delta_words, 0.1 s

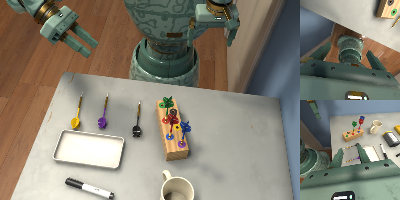R -146 590 623, 78 54 -32, -22 -25 -94, 44. L 200 637 711, 0 100 0, -100 0 -5, 110. Camera 818, 2 80 61, 100 -3 0

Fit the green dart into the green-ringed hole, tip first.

R right 38 down 24 near 20 tipaway 4 cw 6 close 22 L right 0
